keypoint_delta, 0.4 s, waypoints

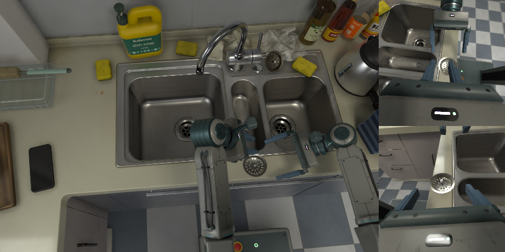R 273 922 255, -85 50 -18, -20 0 98, 110. L 184 831 271, 66 75 9, 13 0 -99, 30. Camera 1798, 0 93 37, 100 0 0

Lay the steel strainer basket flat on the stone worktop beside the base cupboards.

R444534491 L499500500
